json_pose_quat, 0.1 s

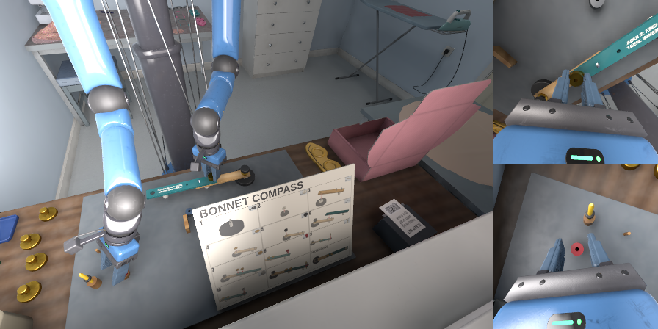R 544 -384 71, 15 -47 -87, -95 -31 0, 45. L 402 -33 92, 1 0 -100, -86 -50 -1, 26. Base. Camera 855 -206 689, -54 38 -75, 53 85 4
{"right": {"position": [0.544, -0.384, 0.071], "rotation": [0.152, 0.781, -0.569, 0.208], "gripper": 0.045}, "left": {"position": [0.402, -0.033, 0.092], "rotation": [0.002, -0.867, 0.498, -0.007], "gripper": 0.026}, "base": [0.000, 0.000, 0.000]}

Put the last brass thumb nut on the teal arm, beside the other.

{"left": {"position": [0.385, -0.049, 0.089], "rotation": [0.001, -0.866, 0.501, -0.005], "gripper": 0.016}}
